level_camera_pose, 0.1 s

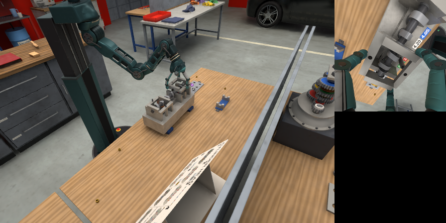R 32 607 977, 1 100 0, -81 0 59, 125, tips 0 -66 153, 63 36 153, -64 37 153. Base. Camera 799, -4 65 76, 100 6 0
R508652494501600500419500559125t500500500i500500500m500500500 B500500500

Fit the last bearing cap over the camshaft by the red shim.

R508653494501600500419500559110t500509501i478491502m522491502
